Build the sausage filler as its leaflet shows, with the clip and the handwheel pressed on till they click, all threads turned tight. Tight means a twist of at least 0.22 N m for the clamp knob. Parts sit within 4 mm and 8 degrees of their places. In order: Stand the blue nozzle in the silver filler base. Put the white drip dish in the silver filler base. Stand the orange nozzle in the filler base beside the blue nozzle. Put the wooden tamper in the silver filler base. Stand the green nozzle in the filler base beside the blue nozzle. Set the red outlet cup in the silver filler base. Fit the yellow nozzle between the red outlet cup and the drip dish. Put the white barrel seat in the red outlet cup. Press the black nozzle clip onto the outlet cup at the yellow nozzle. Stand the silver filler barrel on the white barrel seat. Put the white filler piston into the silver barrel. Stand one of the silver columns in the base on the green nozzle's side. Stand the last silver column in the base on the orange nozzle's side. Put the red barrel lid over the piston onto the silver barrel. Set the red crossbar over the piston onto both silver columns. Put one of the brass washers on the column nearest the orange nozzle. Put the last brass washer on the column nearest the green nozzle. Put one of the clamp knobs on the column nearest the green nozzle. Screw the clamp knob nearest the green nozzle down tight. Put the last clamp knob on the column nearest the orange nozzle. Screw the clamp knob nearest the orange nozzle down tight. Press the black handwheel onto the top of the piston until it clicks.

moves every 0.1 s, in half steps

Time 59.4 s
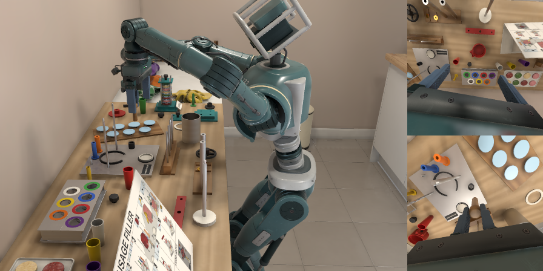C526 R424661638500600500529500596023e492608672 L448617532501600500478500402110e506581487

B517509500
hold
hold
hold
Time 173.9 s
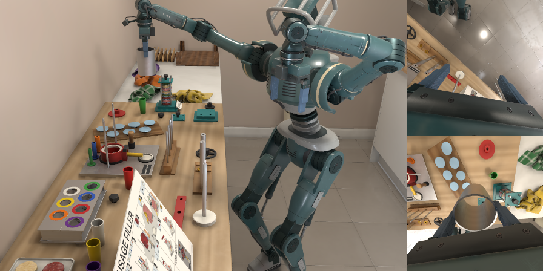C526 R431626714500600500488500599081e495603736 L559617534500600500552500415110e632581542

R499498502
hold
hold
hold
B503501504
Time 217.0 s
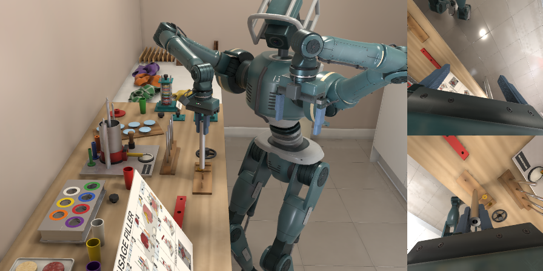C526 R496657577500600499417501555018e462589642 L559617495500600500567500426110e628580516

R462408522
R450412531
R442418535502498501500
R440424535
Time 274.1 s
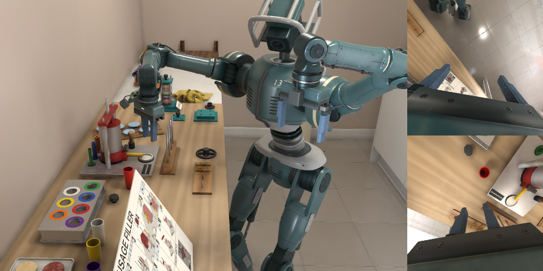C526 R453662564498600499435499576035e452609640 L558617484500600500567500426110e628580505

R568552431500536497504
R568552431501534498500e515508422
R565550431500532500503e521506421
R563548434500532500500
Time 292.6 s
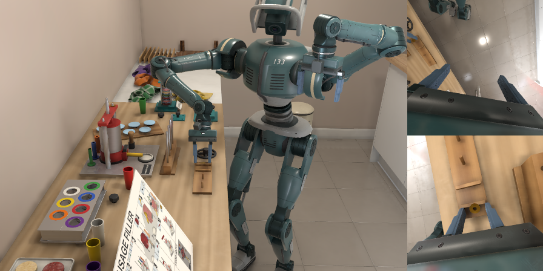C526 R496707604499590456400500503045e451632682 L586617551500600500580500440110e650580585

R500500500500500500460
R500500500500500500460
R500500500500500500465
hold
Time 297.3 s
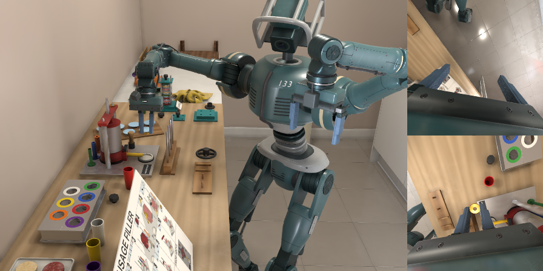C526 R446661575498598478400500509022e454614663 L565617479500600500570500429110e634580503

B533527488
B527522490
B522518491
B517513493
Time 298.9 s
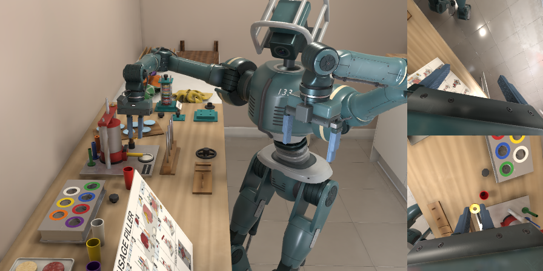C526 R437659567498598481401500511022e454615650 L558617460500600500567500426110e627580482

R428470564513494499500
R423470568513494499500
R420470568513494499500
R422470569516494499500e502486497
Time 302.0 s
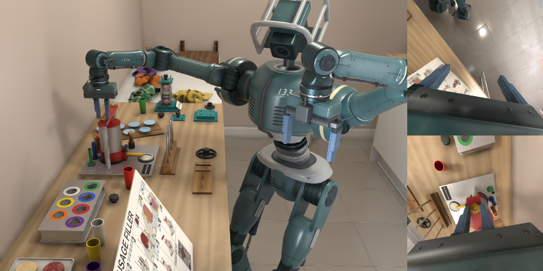C526 R405654595500600500400500503022e455614650 L558617460500600500567500426110e627580482

R500510500
R500510500
R500510500
R500510500
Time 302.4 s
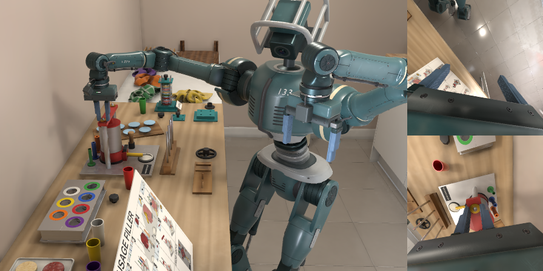C526 R405657595500600500400500503022e455615651 L558617460500600500567500426110e627580482

hold
hold
R500502500500500500511
hold
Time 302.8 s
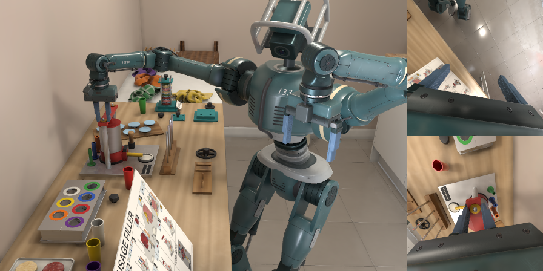C526 R405657595500600500400500503031e455615651 L558617460500600500567500426110e627580482

hold
hold
R500496500
R500482500
R500468500500500500496
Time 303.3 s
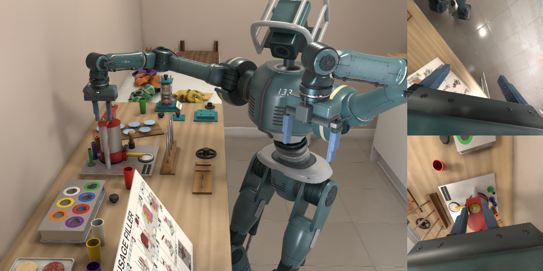C526 R405656595500600500400500503033e455614651 L558617460500600500567500426110e627580482

R503462492500506500500
R503466485500514500491
R505478479500520500500
R507492478500524500497
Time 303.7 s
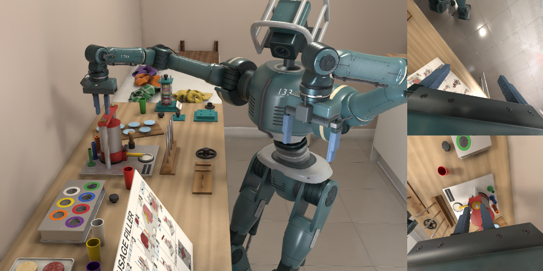C526 R406649593500600500401500512023e454612648 L558617460500600500567500426110e627580482

R508500476500526500500
R508504471500528500500
R509506467500532500500e495490479
R510510465500536500510
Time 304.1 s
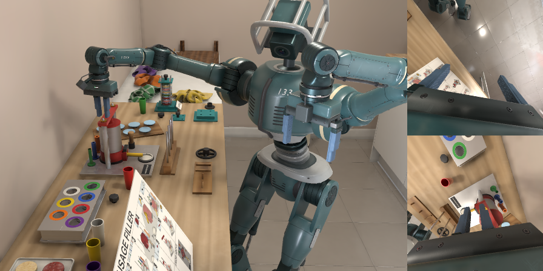C526 R408649587500600500406500533020e453611644 L558617460500600500567500426110e627580482

R510512465500536500500
R512516464500536500513
R512522464500536500500
R510528465500536500500
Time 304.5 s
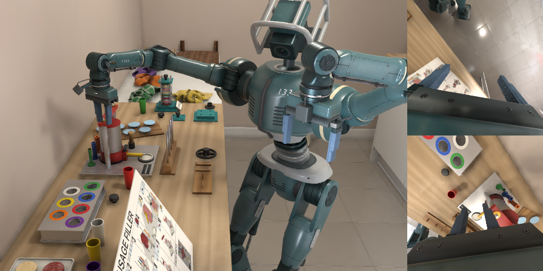C526 R410653579500600500418500557034e452611640 L558617460500600500567500426110e627580482

R510532463500538500500
R510534465500536500504
R512538464500536500500
R510538465500538500503
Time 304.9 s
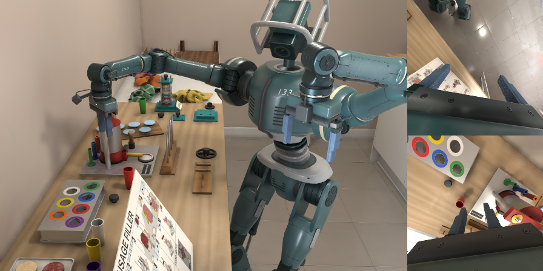C526 R412660571500600500436500577038e451612635 L558617460500600500567500426110e627580482

R509536464500538500500
R509536464500536500500
R512536464500536500500
R512536464500536500504e499500474
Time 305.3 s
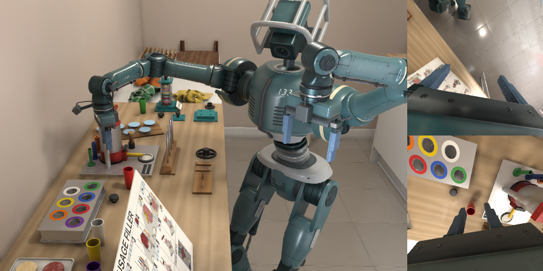C526 R415668564501600500460500592041e450615630 L558617460500600500567500426110e627580482

R512536464499536502500e497502470
R512536464499536502500
R512538464500536500500
R510536465500538500505
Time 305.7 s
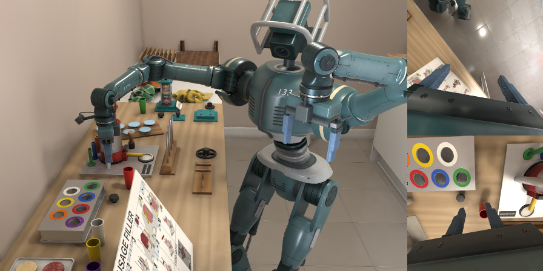C526 R417676556500600500486500599045e450616623 L558617460500600500567500426110e627580482

R512536464500538500500
R512536464500536500500
R512538464500536500500
R510538465500536500504
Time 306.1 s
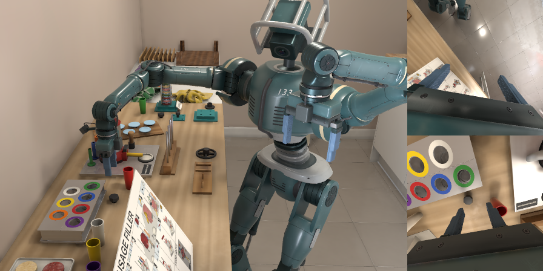C526 R419684548501600500514500599050e449619616 L558617460500600500567500426110e627580482

R508542469500532500500
R507546473500526500500
R505544484500518500500
R502532494
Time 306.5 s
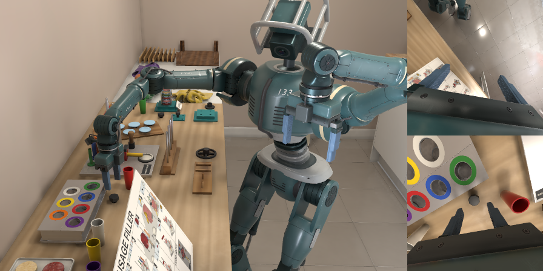C526 R421693542501600500533499594054e450623610 L558617460500600500567500426110e627580482

R501518498
R503510500
R500506500
hold
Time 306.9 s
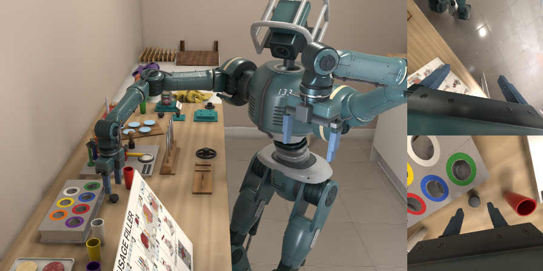C526 R421696542501600500534500594054e450625609 L558617460500600500567500426110e627580482

R500500500
hold
hold
hold
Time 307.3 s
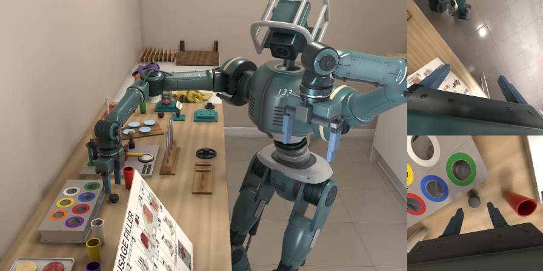C526 R421696542501600500534500594054e450625609 L558617460500600500567500426110e627580482

R498514499499502502500
R498530499499504502500
R498544499500504500500
R498546499
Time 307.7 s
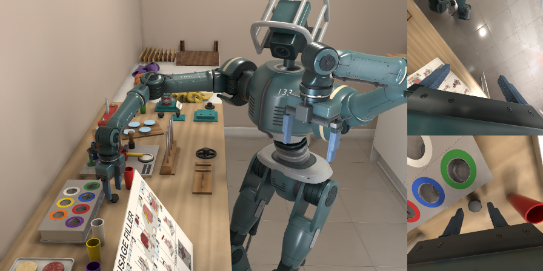C526 R421703542500600500536500593054e450628608 L558617460500600500567500426110e627580482

R500538500
R502526501
R501512498
hold
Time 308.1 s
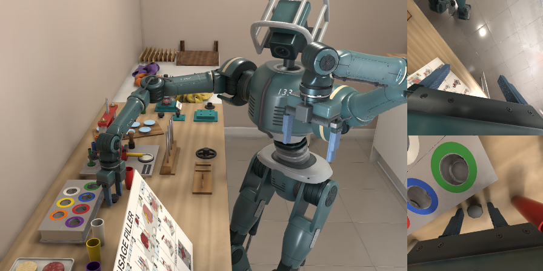C526 R421708542500600500536500593054e450631607 L558617460500600500567500426110e627580482

R500500500
R500500500500502500460
R500500500500502500460
R500500500500500500460
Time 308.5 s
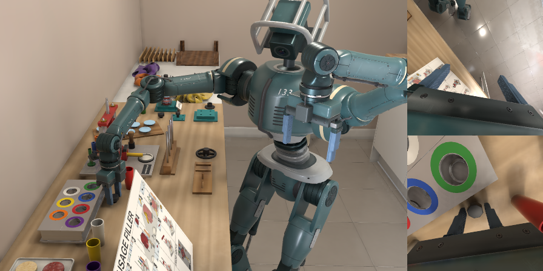C526 R421708542500600500537500593037e450631607 L558617460500600500567500426110e627580482

R500500500500500500460
R500500500500500500466
hold
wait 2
R500482500
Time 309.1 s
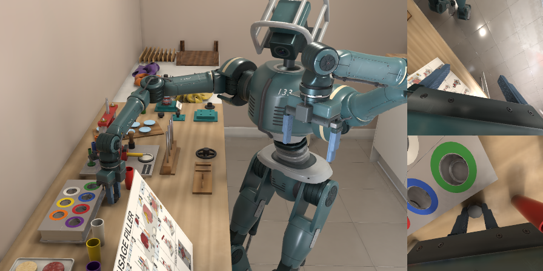C526 R421708542500600500536500593031e450631607 L558617460500600500567500426110e627580482

R499462502
R495436511
R492416524
R488410541e495448544
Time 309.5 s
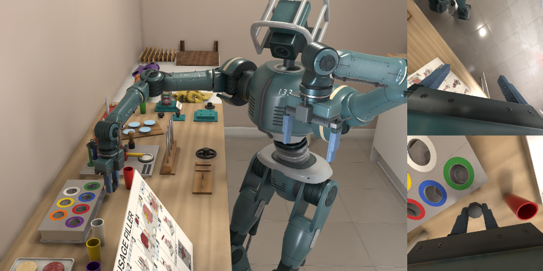C526 R420695544500600499536500593031e450624612 L558617460500600500567500426110e627580482

R484412555502502501500e499450559
R482414566
R479416569500502500500
R479418569
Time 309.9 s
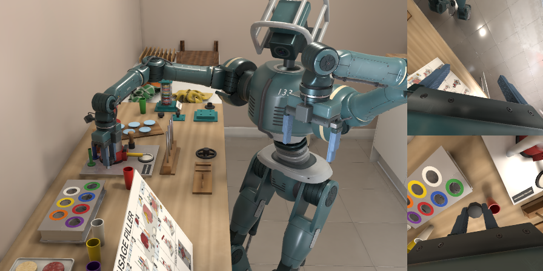C526 R416677557499600499537501593031e450615625 L558617460500600500567500426110e627580482

R479418569501502498500
R478418571503502500500
R477422572502502501500
R477426575500502500500
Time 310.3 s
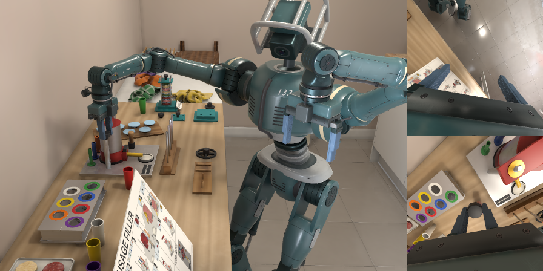C526 R412659573499600500539500592031e452611636 L558617460500600500567500426110e627580482

R477430579500504500500
R477438579
R477448575
R483464557
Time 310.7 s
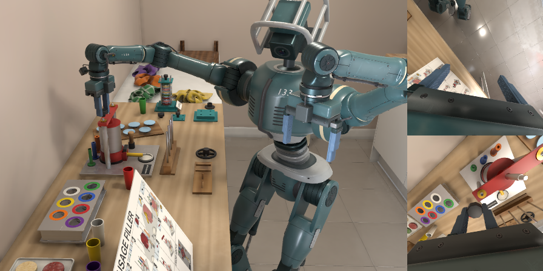C526 R407646590499600499540501592031e454609646 L558617460500600500567500426110e627580482

R488478536503502500500
R494490518
hold
hold
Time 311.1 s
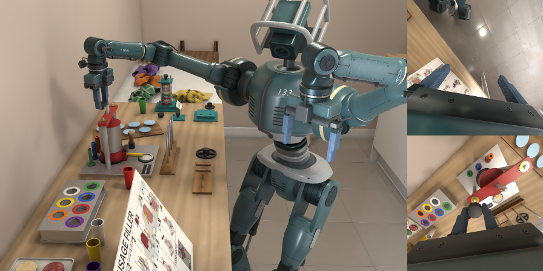C526 R405643595500600500541500591031e455608647 L558617460500600500567500426110e627580482

hold
hold
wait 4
R500516500498500499500
R500530500
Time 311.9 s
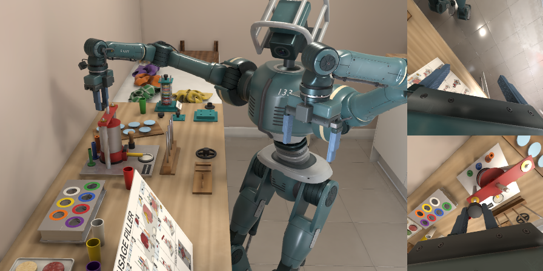C526 R405645595500600500541500591031e455609648 L558617460500600500567500426110e627580482

R500538500498500499500e502508511
R500532500497500500500
R500518500
R500508500498500499500
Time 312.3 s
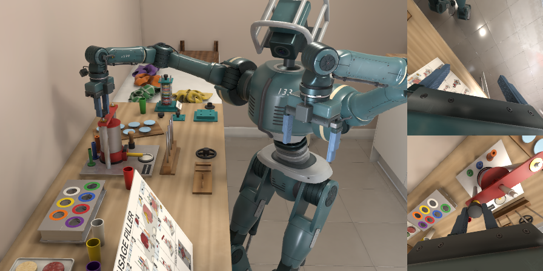C526 R405651595500600499541501591031e455611650 L558617460500600500567500426110e627580482

hold
hold
hold
R502502501502500501500
R500506503503500500500
